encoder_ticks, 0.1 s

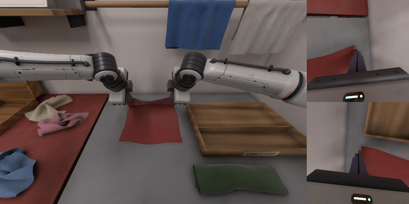R joints 95 28 -89 96 61 -76 -20, 620 -87 87, 60 6 -80, -80 0 -60, 2. L joints 111 30 -110 98 71 -63 -16, 618 114 86, 60 -5 -80, 80 0 60, 2. Torso joints 208. Base. Camera 157 0 412, 80 0 -60, 0 -100 0
3126,2372,1035,3135,2744,1187,1815,2,3306,2391,799,3161,2860,1337,1866,2,208,0,0,2048

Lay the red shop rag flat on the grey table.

3114,2393,1024,3193,2699,1190,1860,3,3301,2404,787,3215,2800,1338,1928,3,208,0,0,2048
